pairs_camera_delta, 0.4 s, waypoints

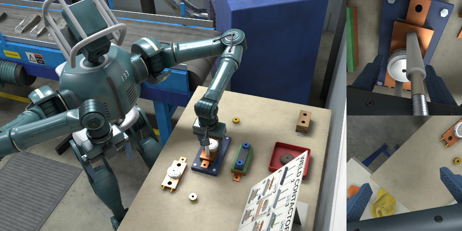R -180 146 1036, 11 71 69, 80 -48 37, 110. L 144 109 1331, 16 63 76, -91 -20 36, 65. Base. Camera 1076, -11 -71 -69

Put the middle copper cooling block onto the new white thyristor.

R: position x=+0 y=+0 z=+0 | L: position x=-1 y=-7 z=-6 rotation rx=+0.0 ry=+0.0 rz=-0.1 | base forward=+0 left=+0 turn_left=+0.0
